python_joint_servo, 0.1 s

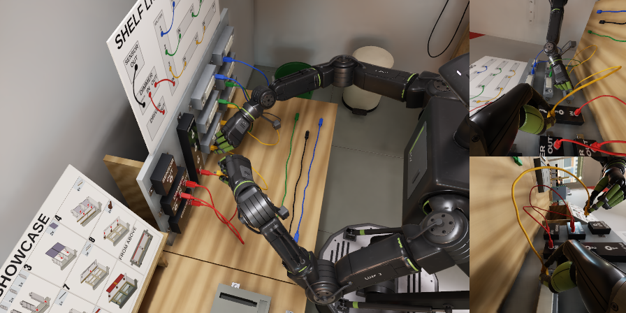R joints 76 28 -78 72 100 -29 -80, 674 -28 97, 72 19 -67, -9 98 17, 5, tips 17 34 124, 16 61 126, 6 45 63, -10 43 56, -22 41 51. L joints 49 20 -7 99 66 -81 -65, 590 144 222, 70 -21 -68, -3 95 -32, 1, tips 15 -35 125, 16 -57 126, 7 -45 62, -10 -43 55, -22 -42 51. Torso joints 347. Base. Camera 364 675 1066, 20 -56 -80, -96 -28 -5
right.servo_j([1.333, 0.490, -1.363, 1.254, 1.753, -0.514, -1.388])
right.gripper.move(0.005)
right.move_thumb(0.017, 0.034, 0.124)
right.move_index(0.016, 0.061, 0.126)
right.move_middle(0.006, 0.045, 0.063)
right.move_ring(-0.010, 0.043, 0.056)
right.move_little(-0.022, 0.041, 0.051)
left.servo_j([0.856, 0.356, -0.114, 1.732, 1.156, -1.413, -1.136])
left.gripper.move(0.001)
left.move_thumb(0.015, -0.035, 0.125)
left.move_index(0.016, -0.057, 0.126)
left.move_middle(0.007, -0.045, 0.062)
left.move_ring(-0.010, -0.043, 0.055)
left.move_little(-0.022, -0.042, 0.051)
torso.move(0.347)
base.move(0.000, 0.000, 0.000)

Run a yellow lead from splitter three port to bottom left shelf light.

right.gripper.move(0.016)
right.move_thumb(0.016, 0.026, 0.124)
right.move_index(0.014, 0.069, 0.125)
right.move_middle(0.006, 0.044, 0.066)
right.move_ring(-0.010, 0.042, 0.060)
right.move_little(-0.021, 0.040, 0.054)
left.gripper.move(0.000)
left.move_thumb(0.017, -0.051, 0.119)
left.move_index(0.019, -0.041, 0.120)
left.move_middle(0.007, -0.045, 0.063)
